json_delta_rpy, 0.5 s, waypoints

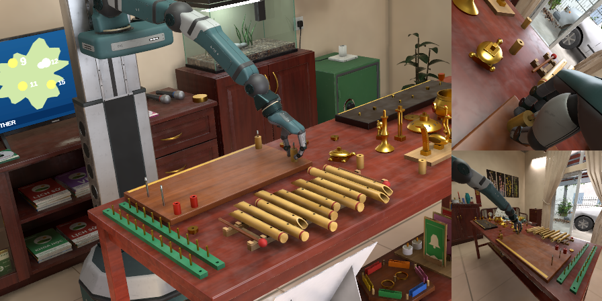R 769 232 827, 0 0 -100, 96 29 0, 13, tips 15 31 124, 25 58 126, 6 59 125. Base. Camera 2215 -872 1551, -80 48 -36, 54 84 -10

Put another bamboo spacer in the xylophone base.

{"arm": {"position": {"x": 0.0, "y": -0.1, "z": 0.1}, "grip": 0.38, "thumb": {"thumb_x": 0.3, "thumb_y": -8.8, "thumb_z": 0.2}, "index": {"index_x": -0.4, "index_y": 14.5, "index_z": -0.3}, "middle": {"middle_x": 0.0, "middle_y": 12.3, "middle_z": 0.1}}}
